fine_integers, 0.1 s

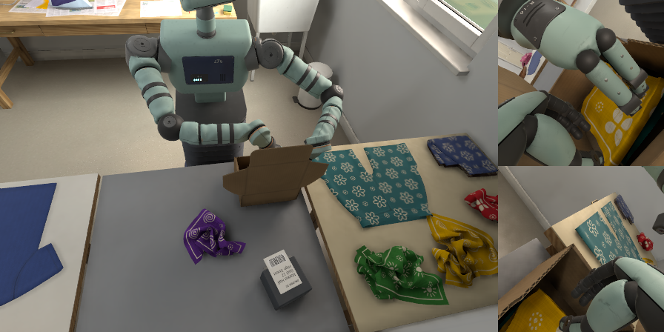R 391 239 869, 14 -2 -99, -3 100 -2, 24, tips 12 21 105, 18 57 106, 3 58 106. L 462 251 868, 14 -2 -99, -2 100 -2, 26, tips 13 -20 105, 18 -58 105, 3 -58 105. Base. Camera 994 -16 1704, -58 14 -80, 15 99 6
39068,23895,86885,-410,30022,-304,2388,1227,2104,10478,1780,5727,10558,299,5776,10564,46181,25135,86820,-319,30008,-250,2592,1293,-1982,10468,1791,-5837,10526,324,-5830,10510,0,0,0

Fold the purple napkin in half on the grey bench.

38760,23255,88802,-378,30021,-45,2400,1224,2126,10490,1776,5720,10550,303,5746,10554,45852,25650,88749,-280,30043,-58,2572,1308,-2020,10395,1788,-5845,10524,329,-5869,10467,1,13,2
